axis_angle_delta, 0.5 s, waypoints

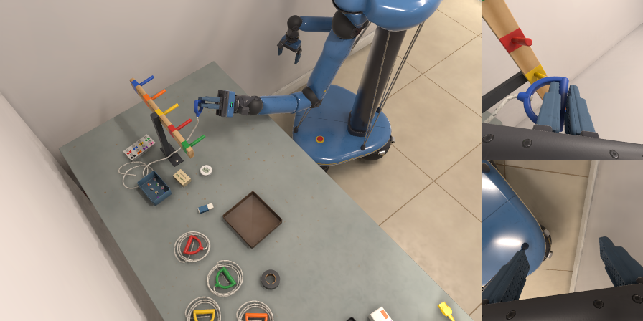R 320 -145 577, 8 2 -100, 91 -41 7, 94. L 547 588 1038, 73 46 50, 2 -75 66, 12. Base. Camera 170 1475 2191, 14 -50 -86, -98 -20 -4

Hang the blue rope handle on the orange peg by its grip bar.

right position: 0.0 0.0 0.0; rotation: 0.32 -0.08 -0.94 0.4
left position: 0.8 -0.6 0.3; rotation: -0.45 -0.44 0.78 5.7; gripper: 0.0
base: 0.0 -0.1 0.0
